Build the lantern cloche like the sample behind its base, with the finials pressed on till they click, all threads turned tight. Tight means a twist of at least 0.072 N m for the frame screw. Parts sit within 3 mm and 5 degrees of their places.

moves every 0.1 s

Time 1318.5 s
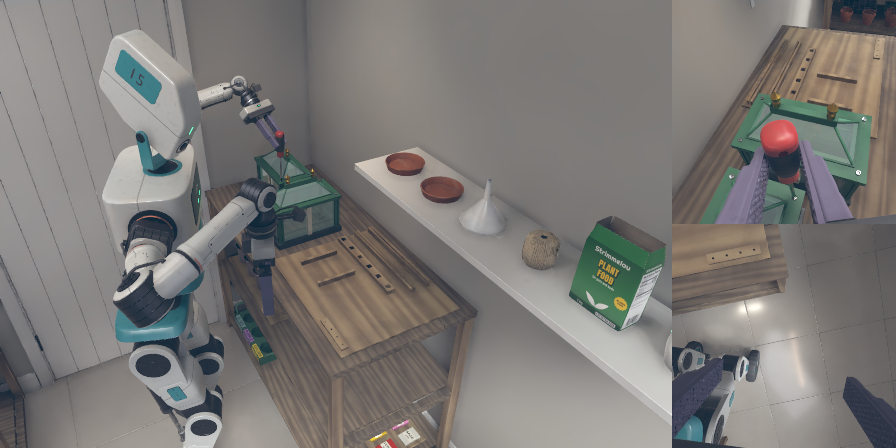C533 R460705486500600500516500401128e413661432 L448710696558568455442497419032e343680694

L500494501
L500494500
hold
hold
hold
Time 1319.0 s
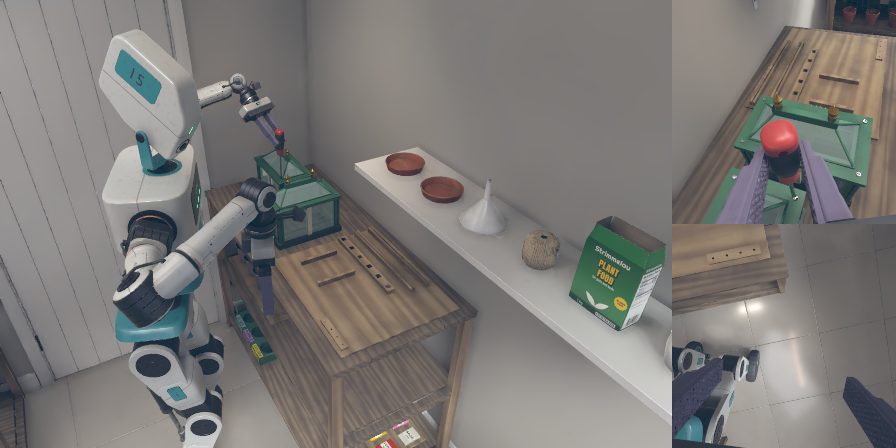C533 R460705486500600500516500401128e413661432 L448708696559568456442497419032e343679694

L500495499
L499491496500501499500
L495488483501507498500
L490487468501515496500
L486489456501520495500
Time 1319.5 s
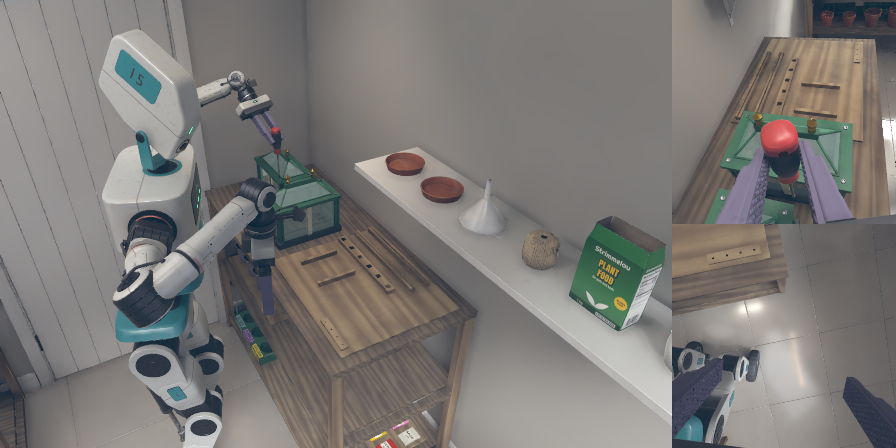C533 R460705486500600500516500401128e413661432 L446703686554566449431501428032e343679694

L483492451501523494500
L484495450502524493500
L486497451503524493500e504505502
L488501453504524491500e504506502
L491505455505524489500
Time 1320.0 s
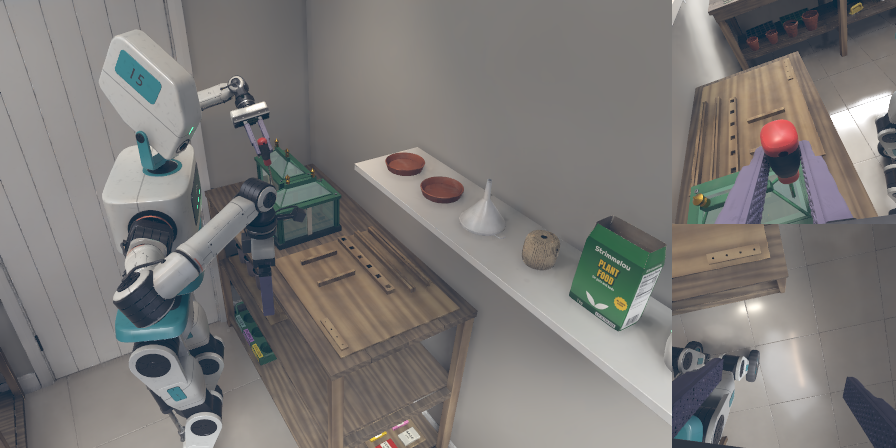C533 R460705486500600500516500401128e413661432 L438701659537564432408517466032e342681693

L495509459506523488500
L498512462507522487500
L500516465508521486500
L503519468509520485500
L505522472509519484500
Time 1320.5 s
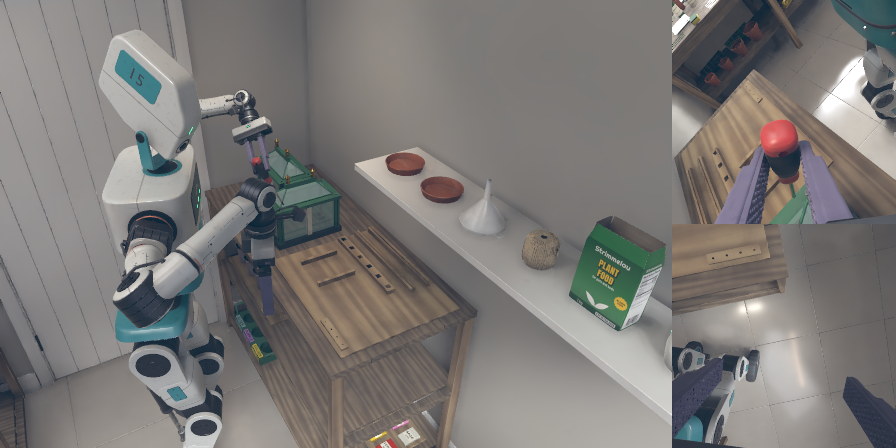C533 R460705486500600500516500401128e413661432 L438710639526567430411544509032e348682695

L507523474509518483500
L509525476509518482500
L510526477510518482500
L511527479510518482500
L512528480510518482500
